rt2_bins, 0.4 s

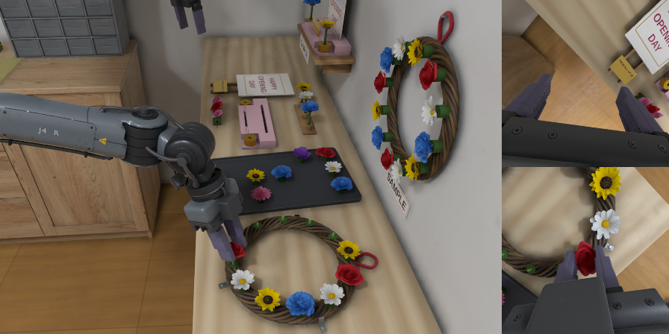R 248 -415 66, 20 -31 -93, -83 -56 0, 28. L 445 405 176, 14 -7 -99, 27 -96 11, 94. Base. Camera 74 -872 644, 33 71 -62, 91 -41 0

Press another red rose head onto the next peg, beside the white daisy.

0 128 128 121 128 128 128 181 128 128 128 128 128 128 0 128 128 128
